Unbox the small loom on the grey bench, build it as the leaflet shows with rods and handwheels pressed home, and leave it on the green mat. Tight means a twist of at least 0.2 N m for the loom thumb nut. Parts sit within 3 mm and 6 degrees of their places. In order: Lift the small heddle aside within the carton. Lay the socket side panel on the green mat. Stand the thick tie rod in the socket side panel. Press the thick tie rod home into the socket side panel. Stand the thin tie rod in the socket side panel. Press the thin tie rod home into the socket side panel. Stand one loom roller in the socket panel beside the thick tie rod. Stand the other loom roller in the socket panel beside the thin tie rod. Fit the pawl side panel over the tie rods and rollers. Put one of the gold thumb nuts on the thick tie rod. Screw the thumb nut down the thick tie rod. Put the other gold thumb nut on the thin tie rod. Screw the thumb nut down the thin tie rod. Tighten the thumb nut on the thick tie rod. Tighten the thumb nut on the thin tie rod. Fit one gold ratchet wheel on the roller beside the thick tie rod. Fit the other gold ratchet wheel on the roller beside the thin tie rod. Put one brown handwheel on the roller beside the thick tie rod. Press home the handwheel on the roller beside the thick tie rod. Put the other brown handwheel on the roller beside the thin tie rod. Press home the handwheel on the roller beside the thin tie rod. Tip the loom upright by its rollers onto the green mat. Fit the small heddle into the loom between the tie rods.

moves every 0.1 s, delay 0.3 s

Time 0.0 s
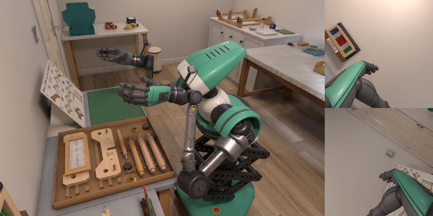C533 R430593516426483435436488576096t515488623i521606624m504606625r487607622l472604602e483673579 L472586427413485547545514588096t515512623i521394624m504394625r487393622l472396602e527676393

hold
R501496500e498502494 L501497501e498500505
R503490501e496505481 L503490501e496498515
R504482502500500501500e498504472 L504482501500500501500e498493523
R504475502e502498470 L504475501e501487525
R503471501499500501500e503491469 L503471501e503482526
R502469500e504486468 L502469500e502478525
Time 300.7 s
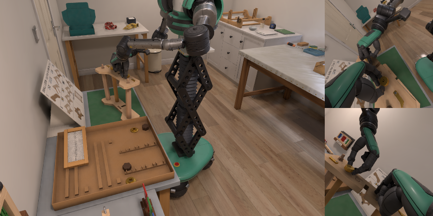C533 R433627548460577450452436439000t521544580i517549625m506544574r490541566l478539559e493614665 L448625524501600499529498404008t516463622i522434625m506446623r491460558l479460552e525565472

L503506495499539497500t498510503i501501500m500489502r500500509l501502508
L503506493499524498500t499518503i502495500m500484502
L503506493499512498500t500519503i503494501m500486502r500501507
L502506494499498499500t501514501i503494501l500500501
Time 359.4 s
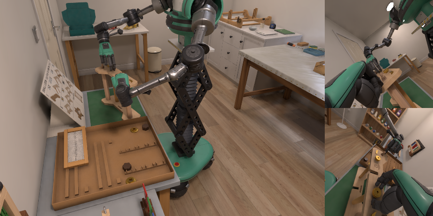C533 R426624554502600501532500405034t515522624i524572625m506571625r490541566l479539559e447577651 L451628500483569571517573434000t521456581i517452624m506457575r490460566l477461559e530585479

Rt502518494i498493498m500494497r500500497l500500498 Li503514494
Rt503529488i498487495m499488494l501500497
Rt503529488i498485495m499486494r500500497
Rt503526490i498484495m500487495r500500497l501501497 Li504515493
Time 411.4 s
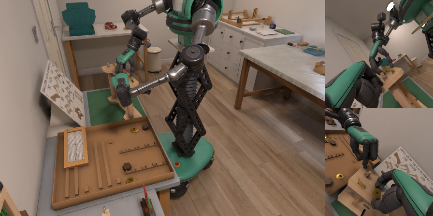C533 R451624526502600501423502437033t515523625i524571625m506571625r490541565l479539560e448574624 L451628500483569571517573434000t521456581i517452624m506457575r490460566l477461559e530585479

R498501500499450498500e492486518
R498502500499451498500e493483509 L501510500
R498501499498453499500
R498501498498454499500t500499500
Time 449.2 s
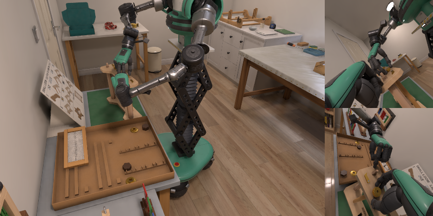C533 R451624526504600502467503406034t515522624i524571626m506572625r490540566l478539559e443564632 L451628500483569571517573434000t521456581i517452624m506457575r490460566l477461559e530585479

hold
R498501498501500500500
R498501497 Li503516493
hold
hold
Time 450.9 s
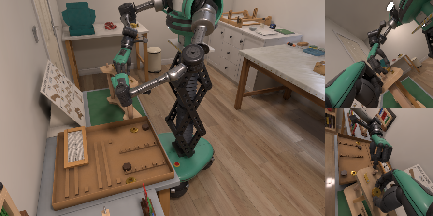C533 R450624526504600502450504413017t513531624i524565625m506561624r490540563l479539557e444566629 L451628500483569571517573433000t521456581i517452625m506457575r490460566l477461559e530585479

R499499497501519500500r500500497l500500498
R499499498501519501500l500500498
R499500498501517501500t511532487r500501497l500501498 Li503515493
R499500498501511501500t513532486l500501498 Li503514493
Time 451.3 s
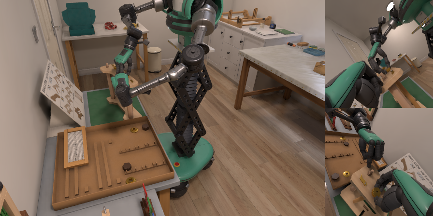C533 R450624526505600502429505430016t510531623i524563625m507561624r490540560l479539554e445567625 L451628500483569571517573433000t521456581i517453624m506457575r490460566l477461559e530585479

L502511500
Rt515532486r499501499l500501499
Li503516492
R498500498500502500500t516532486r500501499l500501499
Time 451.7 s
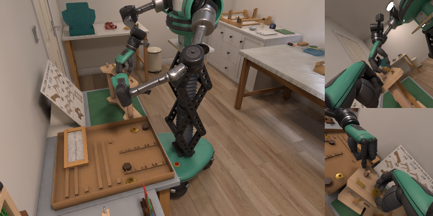C533 R450625526504600502419504442015t508532623i524563624m507561624r490541558l479540552e447568622 L451628500483569571517573433000t521456581i517452624m506457575r490460566l477461559e530586479

R498499497500507500500 Li503516493
R498499496501512500500t517532485r500501499 Li503515493
R499499496501515500500e505499486 Li503516493
R498499497501515500500
R499499497500510500500t517532485i497484494m499490496 Li503515493
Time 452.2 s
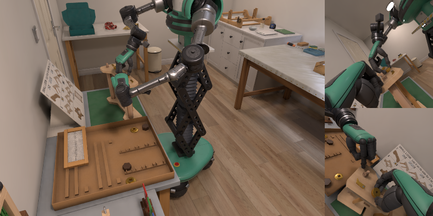C533 R450624526504600502416505447015t509532623i524563624m507560624r490542556l478542551e448568620 L451628500483569571517573434000t521456581i517452624m506457575r490460566l477461559e530586479

Rt514530486i497481493m499499500 Li502511495
R498500496t514529487m500504503
hold
Rt514527488i498481493m500504502
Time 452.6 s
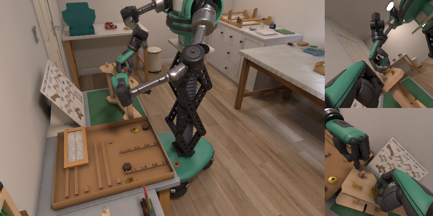C533 R450624526505600502408505461008t513534623i523565625m506550620r490542556l478542551e449568617 L451627500482569570517573433000t521456581i518456623m506457575r490460566l477461559e530585479

Rt514524490i498483494 Li501508496
Rt513520492i498486495m500498498
R499500496500495500500m500498498 Li500509496
R499501496500491500500t510517494i498489496m500499499 Li497506497
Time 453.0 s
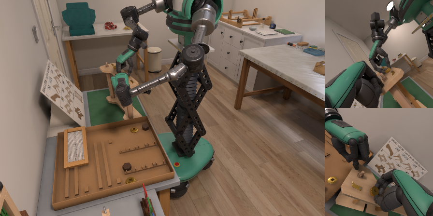C533 R450624526505600502408505461011t513534623i524565625m506554622r490542556l478542551e449568617 L451627500482569570517572433000t521457581i518456623m506457575r490460566l477461559e530585479

R499501496500491500500t502507498i500496499m500501501 L502512503i498507496
Rt497500500i501501500m500502501 Li500505497
Rt497499499i501501500m500503501
Rt499500499i501502500m500503501 Li499505497
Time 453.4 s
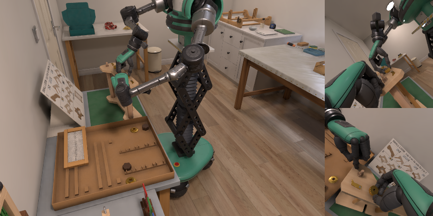C533 R450624526504600502411505455011t516533623i522564625m505553621r490542556l478542551e448568618 L451627500483569570517572433000t521457581i519457623m506457575r490460566l477461559e530585479

Rt502500499i500503500m500503500 Li500507497
Rt504499500i500505501m500506501 Li499506498
Rt505495500i500507500m500514502r500498503l500499501
Rt507495501i500505500m501513502r500498506l501498505 L500510501i500510496
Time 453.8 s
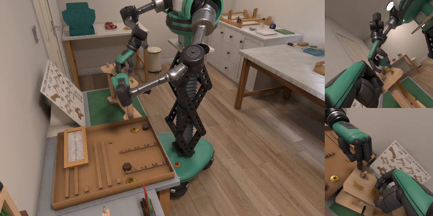C533 R450624525504600502412505453019t510527623i524566625m505556622r490542556l478542551e448568618 L451628500483569570517572433000t521456581i517451625m506457575r490460566l477461559e530585479

Rt507496501i500501500m501508502l500499504 Li502513495
Rt503499501i500498500l500499503 L500510502
Rt499501500r500500502l501498503 Li501513495
Ri500499500r500500502l501499503
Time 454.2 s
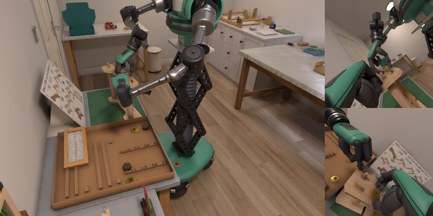C533 R450624525504600502412504453035t515522624i524573625m506570624r490540560l479540554e448568618 L451628500483569571517573433000t521456581i516448626m506457575r490460566l477461559e530586480

Rr500500502 Li502513495
Rr500500502
Rr500500502l500500501 Li502513495
R500501501500495499500l500500501 Li502514495
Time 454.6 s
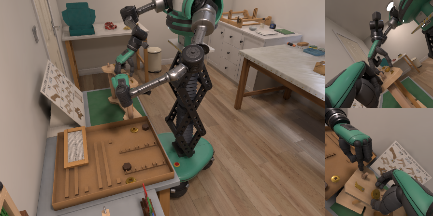C533 R450624525504600502412505453035t515522624i523571625m506571625r490540564l479539558e448568618 L451628500483569571517573434000t521456581i516448626m506457575r490460566l477461559e530586480

R501501503499489499500l500500501
R500501503499477499500 Li503515494
R499501501499465499500e490492525 Li503516494
R498501500498457498500 Li503517493
R499501499498456498500 L501511501i502517493
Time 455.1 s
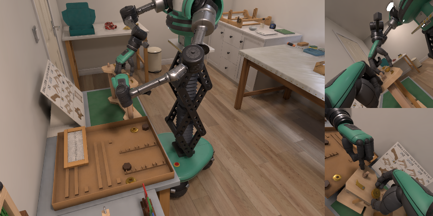C533 R451624526504600502417505444034t515522624i523571625m506571625r490540566l478539559e446568623 L451628500483568571517573434000t521456581i517449625m506457575r490460566l477461559e530586480

R498500499498469499500
Li504516493
R498500498
L501511500i504516493
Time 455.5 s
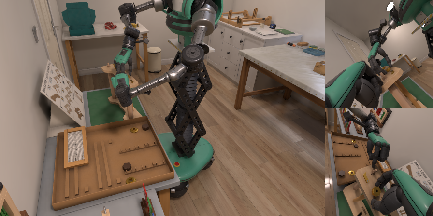C533 R451624526504600502461504408034t515522624i523571625m506571625r490540566l478539559e444565631 L451628500483569571517573434000t521456581i517451625m506457575r490460566l477461559e530586480

hold
R499501497
R499501496500499500500 Li504517493
Li504518492
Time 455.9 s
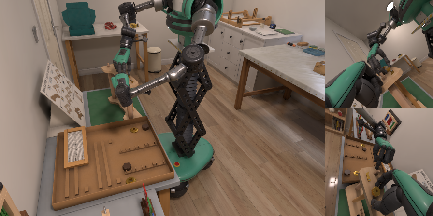C533 R451624526504600502466503406034t515522624i523571625m506571625r490540566l478539559e443565631 L451628500483569571517573434000t521456581i517451625m506457575r490460566l477461559e530586480

Li505518492
hold
hold
Rt500504500i500497500m500496500 L501511500
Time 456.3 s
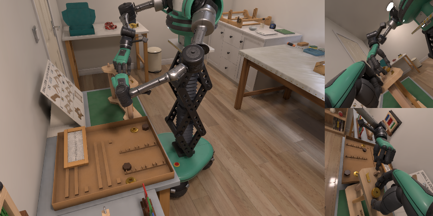C533 R451624525504600502467503406034t515522624i523571625m506571625r490540566l478539559e444565630 L451628500483569571517573434000t521456581i517452625m506457575r490460566l477461559e530586480

R499501498501501500500t500509500i500491500m500490500
Rt500503500i500499500m500499500
R499501498500501500500t501513497i499494499m500494498r500500498l500501499
R499500498500507500500t502524491i499489496m499490495r500500497l501500497
R499500498501514500500t503532487i498484495m499485494r500500497l501501497e501499495
R500500497501518500500m499489495r500500497
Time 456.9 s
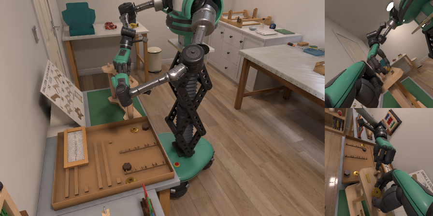C533 R451624525504600502466504406025t515527624i523567625m507566625r490540566l478539559e444565630 L451628500483569571517573434000t521456581i517452625m506457575r490460566l477461559e530586480

R500499497501519500500t506530488i498484495m500487495r500500497l501501498
R499499497501519501500r500500497l500500498
R499500497501519501500t508531487r500500497l500500498
R499500497501519501500t509531487m499486494r500501497l500500498
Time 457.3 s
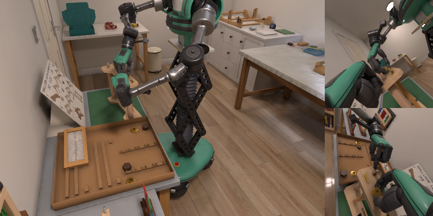C533 R451625525505600502449504414018t512531623i524564625m506562624r490540562l479540556e444565628 L451628500483569571517573433000t521456581i517452625m506457575r490460566l477461559e530585480

R499500497501518500500e504500487 Li505517492
R498500497501512500500t513531487i496487495r500501498l500501498
hold
Rt515532486r499501499
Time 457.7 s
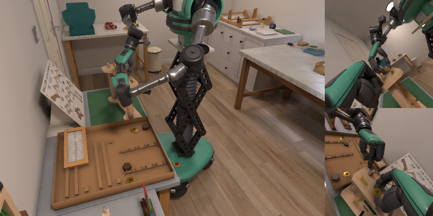C533 R451625525504600502429505430017t509531623i525562624m507563624r490541558l479540553e446567623 L451628500483569571517573433000t521456581i517452625m506457575r490460566l477461559e530585480

R499500498
R500500498500501500500
R500499497500505500500t515531486m499489494r500501499l500501499
R500499496500509501500 L502511500
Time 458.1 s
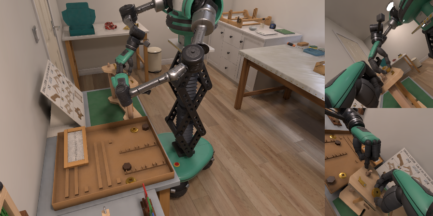C533 R451625525505600502424505435016t510531623i523563625m507561624r490542557l478541552e446566622 L451627500483569571517573433000t521456581i517453624m506457575r490460566l477461559e530585480

R500499495500511501500
R500499495500511500500i497484494m499490495
R500499496500507500500
Rt516531486m499490496
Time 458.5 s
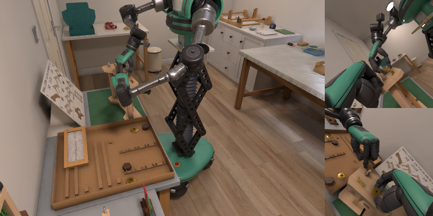C533 R451624525504600502419504441016t511531623i524564625m507560623r490543556l478542551e447567620 L451627500483569571517573433000t521456581i518454624m506457575r490460566l477461559e530585479

R499500497500501500500 Li504513494
L501511502
R499500497500500500500 Li503512495
R500500496500495500500t515531486i498483494m499494497 Li502510495
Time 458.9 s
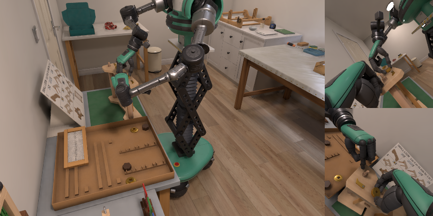C533 R451624524504600502415504448016t511531623i523564625m507560623r490543556l478542551e448567619 L451627500483569571517573433000t521456581i518455623m506457575r490460566l477461559e530585479

R499500496500490499500t510523491i499486495m499500500 Li502508497
R498500497500492499500t503508498i500495499m500501501 Lt500499500i501507497
R497501499t499499500i500499500m501502501 Li501506497
Rt499499500i500501500m501503501
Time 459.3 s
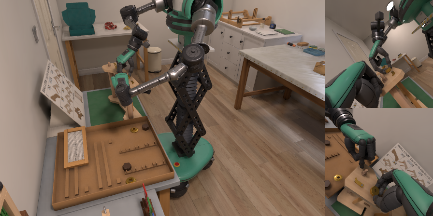C533 R451624525504600502417504444011t515533623i522565625m506553620r490543556l478542551e447567620 L451627500483569570517572433000t521457581i518458622m506457575r490460566l477461559e530585479

R499500498500499500500t500500499i500502500m500503500 Li500509496
R501500497t501500499i500503500m500504500 Li501509496
Rt502496499i500506500m500510501r500499501l500499501 Li501509496
Rt503495500m501514502r500499502 Li501509497
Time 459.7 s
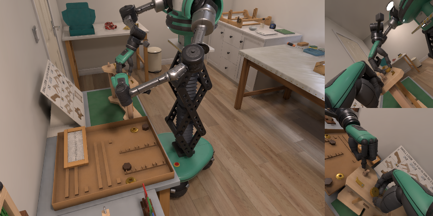C533 R450624525504600502420505441017t513528624i523566625m506555621r490543556l478542551e447567621 L451627500483569570517572433000t521456581i517454624m506457575r490460566l477461559e530585479

Rt503496501i501503500m501513503r500498506l501498505
R499500499t502497501i501500500m500506502r500499505l501499503
R499491500500500500500t500500501m500501502l501499506 L501501501
R498480502499500501500r500500502 L501490501i501510496
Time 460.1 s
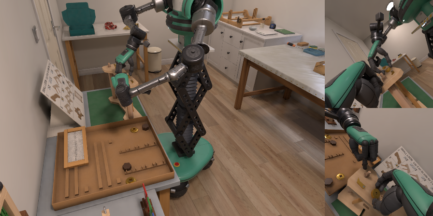C533 R451624525504600502420504440032t515523623i523572625m506568623r490542557l478541552e447567621 L451628500483569570517573433000t521456581i517451625m506457575r490460566l477461559e530585479

R492477514496501503500r500500502l500499504e491489519 L500476500499495498500
R484482530492501506500t500501500r500500502e488491539 L499465498498490498500i501507497e529489487
R478491544490501509500r500500502e489496557 L497466496497485497500i499500500e533490489
R476496551488501510500r500500502e494500565 L495473495498483496500i500498501e530492493
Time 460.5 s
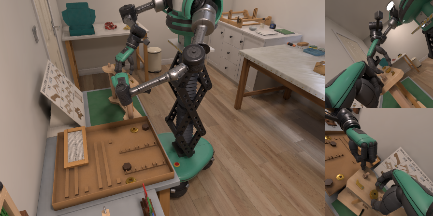C533 R450619525503600501420503440035t515521624i524571625m507571625r490541563l479539558e445564624 L451625500483569570518572433000t521457581i518457623m506457575r490460566l477461559e534584477

R475500554488502510500e500503569 L492482493498481495500e526494495
R474502553488502510500r500500501e508504570 L490487490498481496500i500498501e523495496
R474502551488502510500e515503569 L489491488498481496500i499498501e521493496
R474501551488501510500e521501568 L489492487498481496500i499498501e518490496
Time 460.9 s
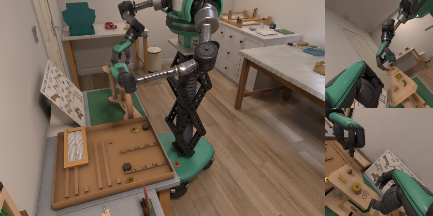C533 R441615542490599486420484442034t515522624i524571625m507571626r490541565l478539560e442564649 L449613498473573563536568436000t521457581i518456623m506457575r490460566l477461559e546580474

R475502552488501510500e528500566 L489493488497481496500i499498501e516487495
R474502552487502510500e533499561 L488493489497481496500e514485495
R474502553489502509500e536496554 L488494489497481496500
R474502552492502508500e535492546 L488494488498481496500
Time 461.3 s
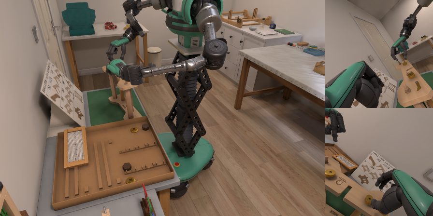C533 R430615563476592470423463449034t515522624i524571625m507571626r490541566l478539560e451564677 L444610492462577552556564447000t521456581i517453624m506457575r490460566l477461559e554576472

R473506549500502504500e528487535 L488495487497481495500
R473511546508503499500e519484523 L487495487497481495500
R474517541513503497500 L487494487497481496500
R478523535514503496500 L487494487497481496500
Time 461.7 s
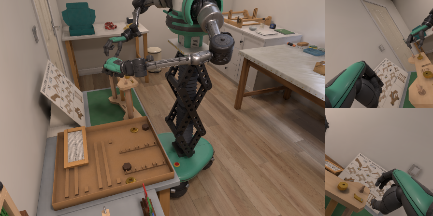C533 R419616584464584459427447456034t515522624i524571625m507571626r490540566l478539560e464561696 L439607487455581538572558461000t521456581i517452624m506457575r490460566l477461559e558570470

R484523526511502497500 L489495487497481496500
R489517518507501498500 L491495486498482496500
R494511511 L494496487498483496500
R498505505502500499500 L495497487498485496500
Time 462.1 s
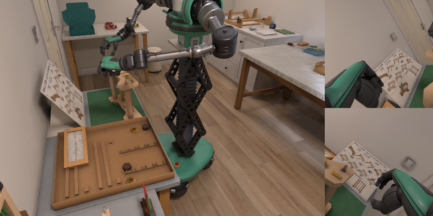C533 R410624600467591475423458451034t515522624i524571625m507571626r490541566l478539560e467558700 L433605481453585522583551480000t521456581i517452624m506457575r490460566l477461559e558562468

L496497487498485496500
L497497484498484496500
L497497482497482496500
L498498481497481496500e496503500
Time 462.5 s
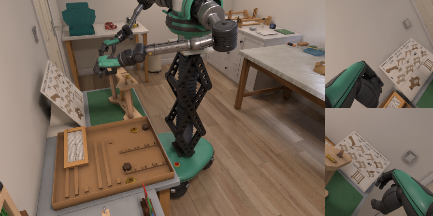C533 R408628604468593479422462450034t515522624i524571625m507571626r490541566l478539560e468558700 L431604476454588509589546497000t521456581i517452624m506457575r490460566l477461559e557558467

L500498481497480496500
L502498481497480497500
L504500481497480497500
L508503480497481499500
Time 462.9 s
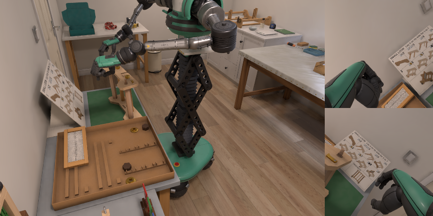C533 R408628604468593479422462450034t515522624i524571625m507571626r490541566l478539560e468558700 L430603468459591495589541518000t521456581i517452624m506457575r490460566l477461559e556559467

L512506478498481501500
L523515477498486502500
L534524478499491501500
L542531482
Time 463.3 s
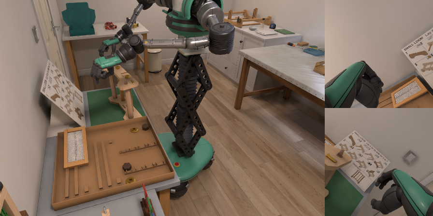C533 R408628604468593479422462450034t515522624i524571625m507571626r490540566l478539560e468558700 L433604460464592482582540540000t521456581i517452624m506457575r490460566l477461559e555561467

L543533486
L541532490
L537529491
L529523493
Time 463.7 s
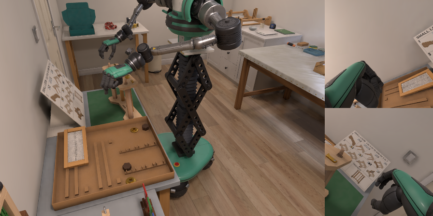C533 R408628604468593479422462450034t515522624i524571625m507571626r490541566l478539560e468558700 L447613451465591476577542549000t521456581i517452624m506457575r490460566l477461559e564551467

L521516495
L511509497
L504503499
hold
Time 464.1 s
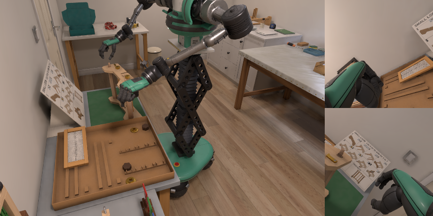C533 R408628604468593479422462450034t515522624i524571625m507571626r490541566l478539560e468558700 L460624448465591476577542548000t521456581i517452624m506457575r490460566l477461559e568544468

hold
hold
hold
R501499500
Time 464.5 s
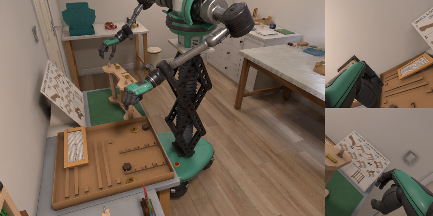C533 R408628604468593479422462450034t515522624i524571625m507571626r490541566l478539560e468558700 L462626447466591476577542549000t521456581i517452624m506457575r490460566l477461559e568544468

R501499501 L500499499
hold
hold
hold
Lt500500501i500498501
